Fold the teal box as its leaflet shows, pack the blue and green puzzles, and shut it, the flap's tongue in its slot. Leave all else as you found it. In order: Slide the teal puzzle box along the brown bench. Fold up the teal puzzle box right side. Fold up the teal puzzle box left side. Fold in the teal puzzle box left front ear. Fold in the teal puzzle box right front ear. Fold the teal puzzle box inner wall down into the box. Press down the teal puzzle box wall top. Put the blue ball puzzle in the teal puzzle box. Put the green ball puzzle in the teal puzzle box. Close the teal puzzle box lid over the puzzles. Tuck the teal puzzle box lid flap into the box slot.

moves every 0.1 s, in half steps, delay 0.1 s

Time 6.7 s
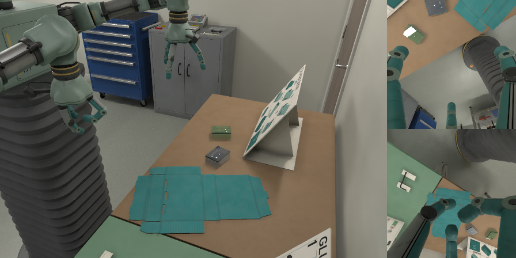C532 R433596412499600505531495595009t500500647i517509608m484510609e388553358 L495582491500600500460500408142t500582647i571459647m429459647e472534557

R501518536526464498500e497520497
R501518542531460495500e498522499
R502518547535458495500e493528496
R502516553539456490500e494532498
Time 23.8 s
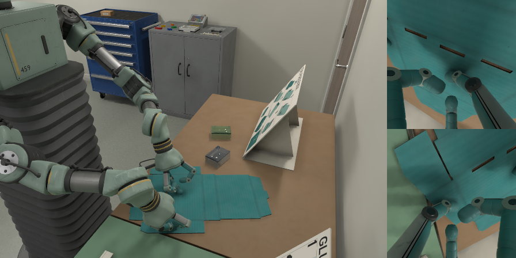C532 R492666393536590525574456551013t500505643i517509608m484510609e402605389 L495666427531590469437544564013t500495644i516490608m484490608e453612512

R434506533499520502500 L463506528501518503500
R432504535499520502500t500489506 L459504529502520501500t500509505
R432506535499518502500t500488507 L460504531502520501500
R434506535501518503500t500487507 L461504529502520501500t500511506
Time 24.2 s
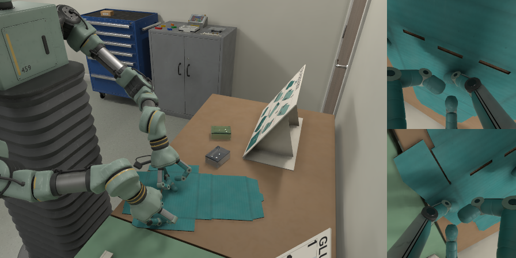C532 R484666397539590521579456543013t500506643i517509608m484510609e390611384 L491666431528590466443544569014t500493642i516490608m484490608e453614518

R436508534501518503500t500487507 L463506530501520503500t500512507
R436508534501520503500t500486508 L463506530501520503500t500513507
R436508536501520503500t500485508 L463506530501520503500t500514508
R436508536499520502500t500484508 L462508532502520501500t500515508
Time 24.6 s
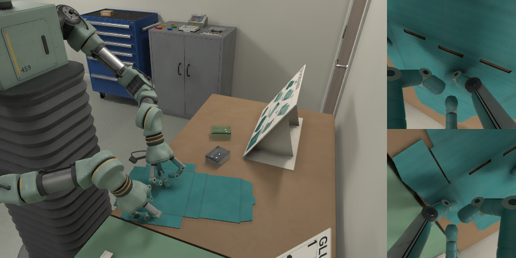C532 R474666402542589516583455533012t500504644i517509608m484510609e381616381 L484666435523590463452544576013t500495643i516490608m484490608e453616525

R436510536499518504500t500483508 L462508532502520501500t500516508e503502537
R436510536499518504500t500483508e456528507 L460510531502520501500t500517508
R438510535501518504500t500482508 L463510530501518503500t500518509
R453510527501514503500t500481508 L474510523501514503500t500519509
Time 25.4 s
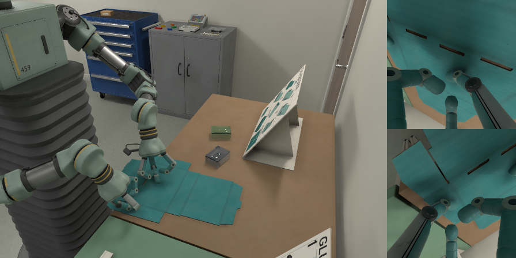C532 R461665410544589510587455520011t500502645i517509608m484510609e369621381 L476665440517589458465545582012t500497645i516490608m484490608e454616534

Rt500479509
Lt500522509
Rt500478509 Lt500523509
R485514506 L490514511
R475514513499502504500t500477509 L482514517504502501500t500523509
R465514518499504504500 L474514523504506501500t500523509
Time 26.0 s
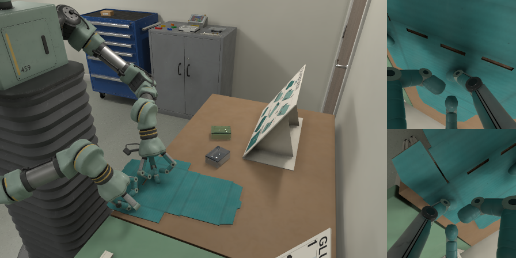C532 R461665410544589510587455520011t500502646i517509608m484510609e369621381 L476665440518589458465545582011t500498646i516490608m484490608e454616534

R459514522499506504500 L470514526t500524509
R457514524501506504500t500476509 L469514525504506501500
R457514524501506504500 L468516527504506501500t500524509
R457514522501506504500t500476509 L468516527504506501500
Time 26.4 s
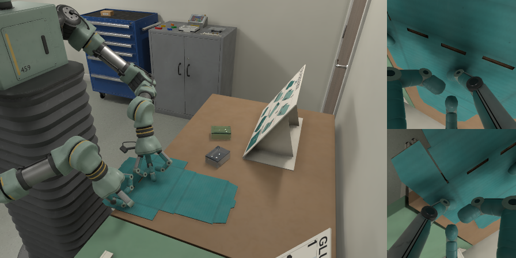C532 R456665413545589509587454517010t500502646i517509608m484510609e366623381 L472665443517589458467545583010t500499646i516490608m484490608e453617537

R457516524498506506500t500476509 L470516528504506501500
R462514519 L474516523503506503500
hold
R482504509501502504500t500476509 Lt500524509
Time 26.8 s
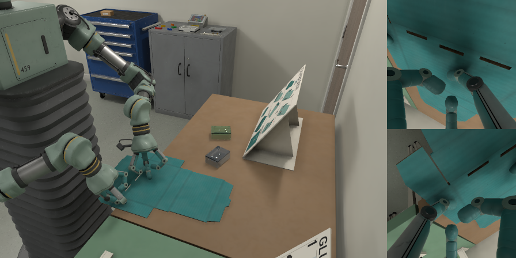C532 R451665416545589507588455514010t500501646i517509608m484510609e363624382 L468665446515589457470545584010t500500646i516490608m484490608e453617540

R490486505t500476509
R492472504
R495468503 L494516506504500501500
R490472497500492500500t500482505 Lt500523510
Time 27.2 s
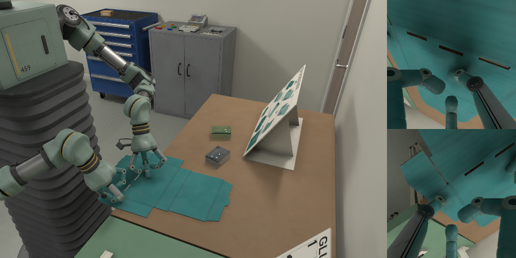C532 R449662417544590507589456514017t500488652i517509608m484510609e363624381 L468665446515589457471545584010t500500646i516490608m484490608e453617541

R483478488501478498500t500491503
R477482480501464496500t500501500
R473484474504458495500t500512497 L494518506t500524509
R471486474504454495500t500515495 Lt500524508
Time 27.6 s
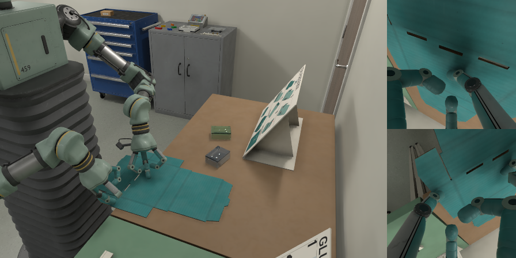C532 R447659415543589512586455525023t500479655i517509608m484510609e361621377 L467664446515589457471545584010t500499647i516490608m484490608e453617541

R471486474504454495500t500516494
R471486474504454495500t500513494
R473486474504454495500 Lt500525509
R473486474502454494500e471472474 Lt500524509
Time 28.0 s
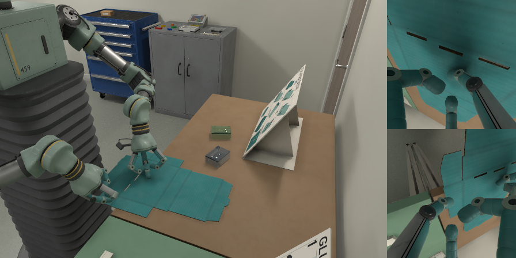C532 R443657412541588524577452542012t500496649i517509608m484510609e355615370 L467665446515589457471545584010t500500646i516490608m484490608e453617541

R472486476502454494500
R477488480502462494500
R485492489
hold
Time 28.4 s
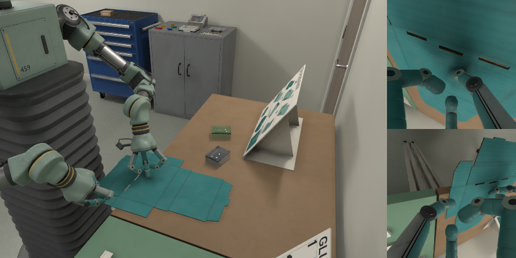C532 R438655408537586535563449559010t500500647i517509608m484510609e350610365 L467665446515589457471545584010t500500646i516490608m484490608e452617541

R497498501500496500500 Lt500523509
hold
hold
R504530501503496499500 L489518509
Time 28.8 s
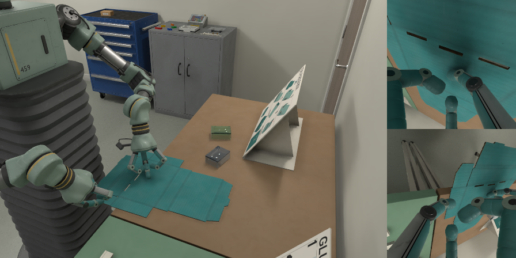C532 R437655407535586537559449562010t500500647i517509608m484510609e349609365 L467665446515589457471545584010t500500646i516490608m484490608e452617541

R508562501503494499500 L484518511t500523508
R510588503503494499500
R508590507
R511566518 L489516509t500523509
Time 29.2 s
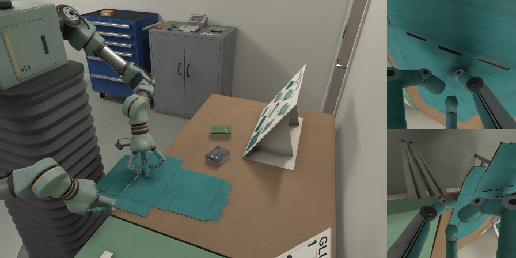C532 R439665407535585540557447563009t500500647i517509608m484510609e349613367 L467665447515589457471545584010t500499646i516490608m484490608e452618542

R513534530
R516504535
R514486534
R510472522495496503500
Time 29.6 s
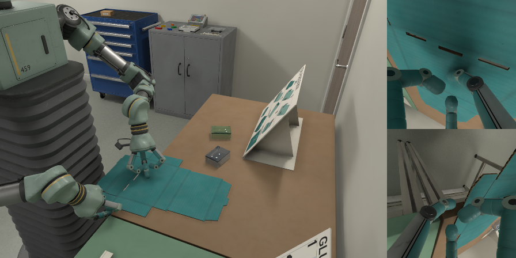C532 R441671411535585540557447563009t500500647i517509608m484510609e351618372 L466665447515589458471545584010t500499645i516490608m484490608e452618542

R506464515492492506500
R505460510489490507500
R505460512489490509500
R507460517489488509500
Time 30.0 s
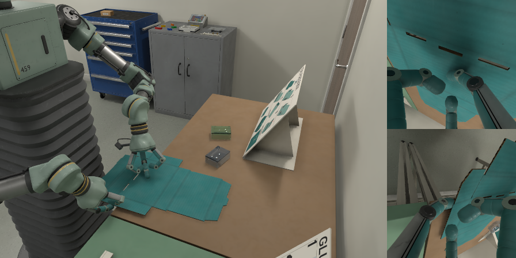C532 R442667413532587538556451567011t500498648i517509608m484510609e356616371 L466665447515589458471545584010t500499646i516490608m484490608e452618542

R510460522489488509500t500504498
R512464527487488508500t500506497
R515468532486488510500t500508496
R515476537486488510500t500509496e567492515
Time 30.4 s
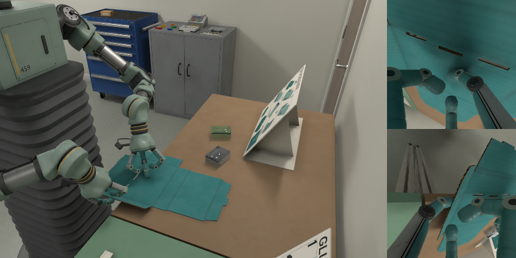C532 R443661416524591533554459574013t500495649i517509608m484510609e363612370 L466665447515589458471545584010t500499646i516490608m484490608e452618542

R516482541486488510500t500509495
R517490544484486511500t500509495
R517496544481486513500t500508496
R517502544477486513500
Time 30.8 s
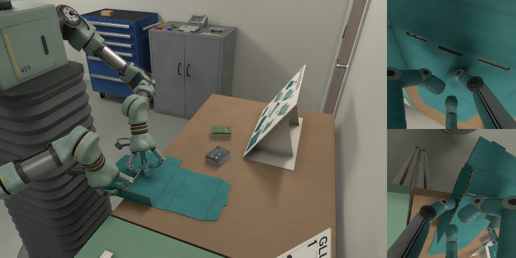C532 R445658421516595526550469581010t500500646i517509608m484510609e373611372 L466665447515589458471545584010t500499646i516490608m484490608e452618542

R516510541477488513500 Lt500522510
R515516538480488510500
R512522533484492510500t500504497 Lt500523510
R506518525
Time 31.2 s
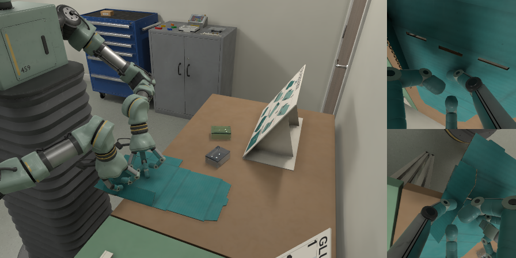C532 R447660427508599515546483587011t500502646i517509608m484510609e385609377 L466665447515589458471545584010t500499646i516490608m484490608e452618542

R505512518497498503500t500503498 Lt500524509
Lt500525509
R502512513
hold
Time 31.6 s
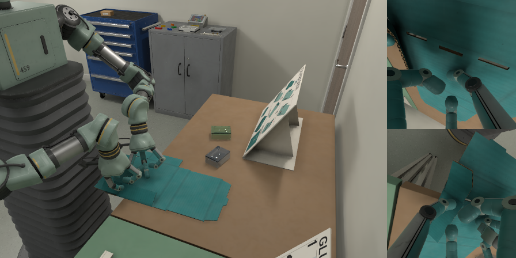C532 R448661427506599512545487588010t500500646i517509608m484510609e388608379 L466665447516589458471545584010t500499647i516490608m484490608e452618542

Rt500504499
Lt500525509
hold
Lt500526509
hold
hold
Lt500525508
hold
Lt500524508
Rt500503499 Lt500523509
hold
Lt500522509
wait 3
Lt500521509
hold
Rt500503499
hold
hold
Lt500521509
hold
hold
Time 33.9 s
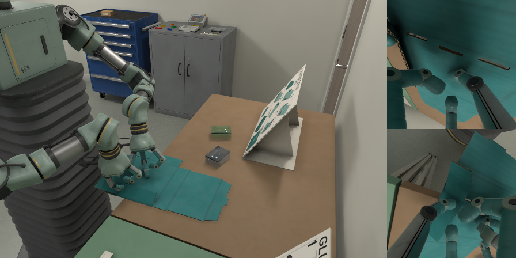C532 R448660428506599512545487588009t500500646i517509608m484510609e389608379 L466665447515589458471545584010t500499646i516490608m484490608e452618542

Rt500502499
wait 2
R499510508
R494500498508504496500
R490490484515508492500t500503500
R483486469525514487500
R478486457528516484500
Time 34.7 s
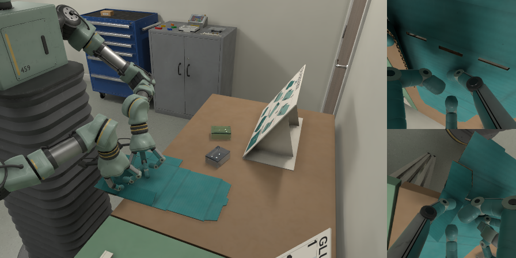C532 R448660427508599515546483587010t500501647i517509608m484510609e386609378 L466665447515589457471545584010t500499646i516490608m484490608e452618542

R474494450529518482500
R476502450526518483500t500501499e406520473
R483506463t500498500
hold
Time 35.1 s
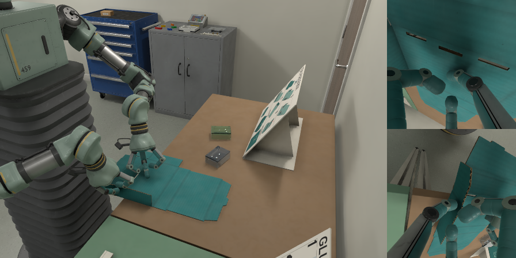C532 R445659420518594529551466579011t500503646i517509608m484510609e372611371 L466665447515589458471545584010t500499646i516490608m484490608e452618542

R497500495503502497500t500497501
hold
hold
hold
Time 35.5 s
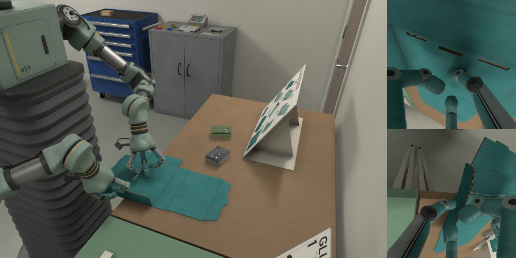C532 R444659418522592532553461576010t500500647i517509608m484510609e367612371 L466665447515589457471545584010t500499646i516490608m484490608e452618542

R499458502 L492496506t500522509
R503422503500498500500 L492478506
R515406513500486500500 L494468504t500522509
R529422526500474500500 L497466510502502501500
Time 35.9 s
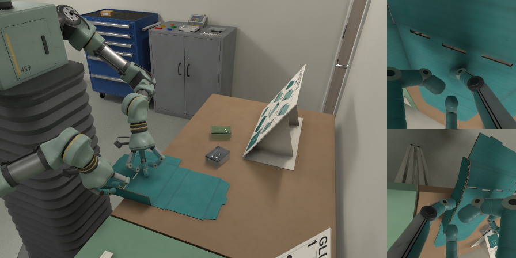C532 R444652418522592532552461576009t500500647i517509608m484510609e368610369 L466663447515590458471545585014t500507650i516490608m484490608e453617542

R540452538500462500500 L503464537498510499500t500514504
R549474543502458501500 L507462570496520499500t500508502
R549490543502456501500 L515466597492528499500t500488496
R551494544502456501500e577500548 L517474609492532499500t500482494
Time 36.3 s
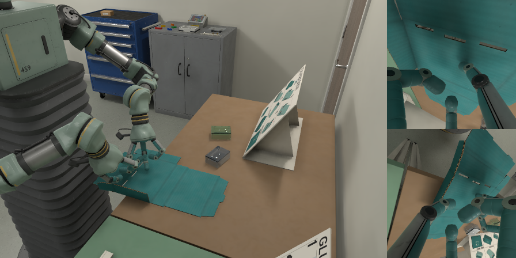C532 R450645423515592536536461585009t500500647i517509608m484510609e379604369 L466657453512589456476545586025t500523655i516490608m484490608e455614547

R551500544501456498500 L518484611492536499500t500482493
R550506546501456498500 L520492612494536500500t500489495
R547530549501462498500 L520498612494536500500
R541558549500470500500 L519506609494532500500
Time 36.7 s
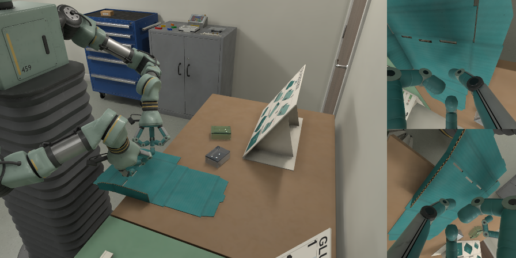C532 R459645430506592540514460591009t500500647i517509608m484510609e391604377 L469655471503587451494549587011t500502648i516490608m484490608e455607567

R530586543500482500500 L512526599494522500500
R517600533 L505550582494510500500
R505584518 L500578552
R498558506 L498590525
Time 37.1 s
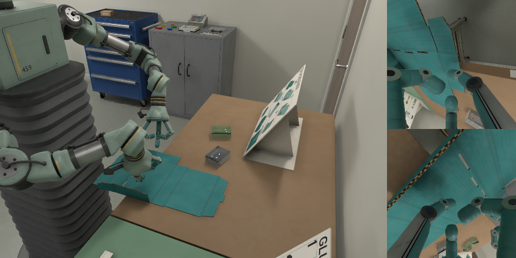C532 R464659437501592540504460591009t500500647i517509608m484510609e397609388 L472660487497585448503552585010t500500647i516490608m484490608e450603582

R498534499 L494572492
R499522497501500498500 L488540471
R498514499 L487506462
L488486467
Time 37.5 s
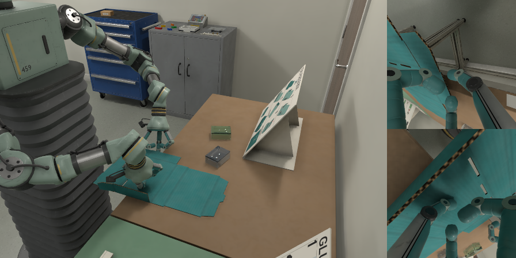C532 R464665437501591540504460591011t500503645i517509608m484510609e396613391 L471671486497585447503553585010t500500647i516490608m484490608e446608582

Rt500496502 L490472478504502499500
Rt500494503 L494466487509506499500
Rt500493504 L497460491511510497500
L495460488513510498500
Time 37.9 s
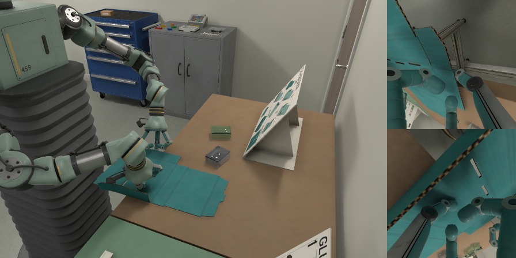C532 R464666437502591541504459591012t500504644i517509608m484510609e396613392 L470668483497587450505550586011t500502648i516490608m484490608e448608578

Rt500492505 L493460483515512499500t500497498
Rt500491505 L490462478515512499500
Rt500490506 L490464472515512499500t500494497
Rt500489506 L488468467515512499500e533492445
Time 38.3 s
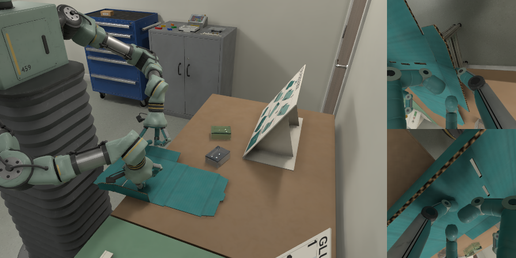C532 R464665437502591541504459591013t500505644i517509608m484510609e396613391 L469662481495590458511543590013t500506649i516490608m484490608e453605574

Rt500488507 L485474462515512499500
Rt500487507 L483478456518512497500t500490495
Rt500486508 L483484455520512496500
Rt500485508 L482490452523514495500
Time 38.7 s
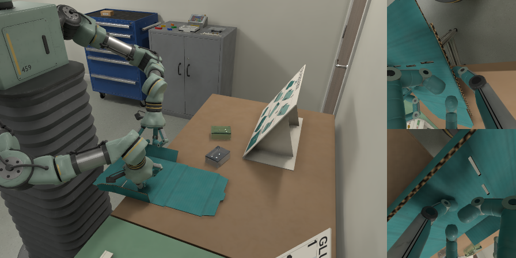C532 R465665437502591541504459591012t500504644i517509608m484510609e396613391 L468659478494594466517535592016t500509651i516490608m484490608e458603566

L483498455523514495500t500486493
Rt500485507 L483502456523514495500t500485492
L485512462521512494500t500485492
L486516466518510495500t500485491
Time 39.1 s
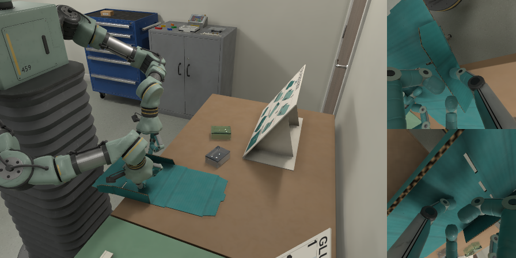C532 R465665437502591541504459591010t500501646i517509608m484510609e396613391 L465659471495598480526521594012t500503648i516490608m484490608e463602554

L487516475512506495500t500488493
Rt500487506
hold
L492506487499500502500t500491495
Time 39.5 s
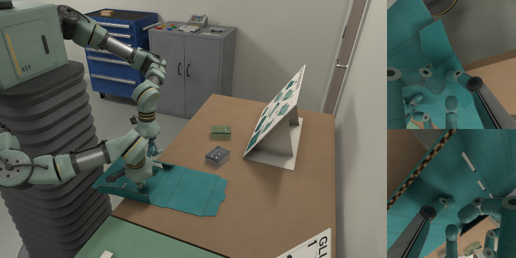C532 R465664437502591540504460591010t500499647i517509608m484510609e396613391 L465661469497599487529513595011t500498645i516490608m484490608e465601546

hold
Lt500491496
Rt500489506 Lt500491496
Lt500492496
hold
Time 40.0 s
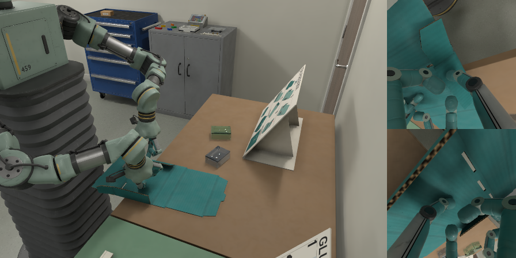C532 R465664437502591540504460591010t500500647i517509608m484510609e396613391 L465660468497599488530513595011t500498646i516490608m484490608e465600545

hold
Rt500488505
Lt500493496
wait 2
Lt500493496
L494508492497498501500
L497500503491494503500t500493496
L503490516481490506500
L508486532472486510500t500494496
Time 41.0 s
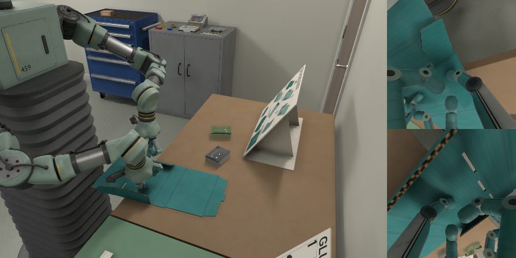C532 R465665437502591540504459591009t500500647i517509608m484510609e396613391 L465660468496599487529514595010t500499646i516490608m484490608e465600546

L513486544466484508500
L516496554466482508500t500499499
L517504552471482505500
L513506538480488504500t500501501
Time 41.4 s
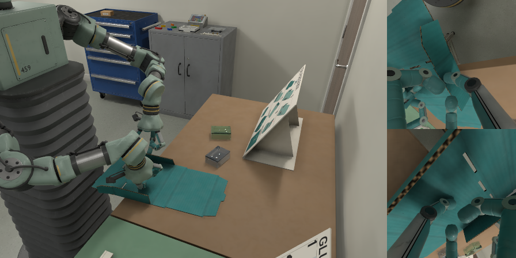C532 R465665437502591541504459591010t500501646i517509608m484510609e396613391 L466659472493596473521528594014t500493643i516490608m484490608e461602561

Lt500505503
Lt500506504
Lt500505503
Rt500487506
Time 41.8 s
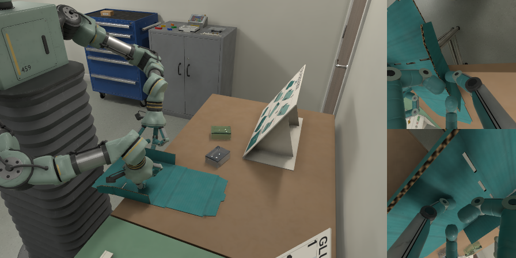C532 R465665437502591541504459591010t500500646i517509608m484510609e396613391 L468659478493592462515539591011t500497645i516490608m484490608e457603569

hold
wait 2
L499500497
hold
hold
